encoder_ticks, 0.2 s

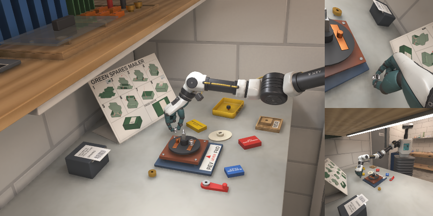R joints 39 47 50 54 -64 -32, 513 -630 902, 0 0 -100, 100 -1 0, 4, tips 15 33 124, 15 61 126, 6 44 69, -10 40 61, -21 40 55. Torso joints 377. Base. Camera 795 572 1620, -17 -88 -45, -97 23 -8
2489,2588,2612,2665,1317,1689,4,15,33,124,15,61,126,6,44,69,-10,40,61,-21,40,55,377,0,0,2048

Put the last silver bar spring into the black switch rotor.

2473,2598,2713,2705,1236,1669,0,16,42,122,16,53,123,6,44,66,-10,41,58,-21,40,53,377,0,0,2048
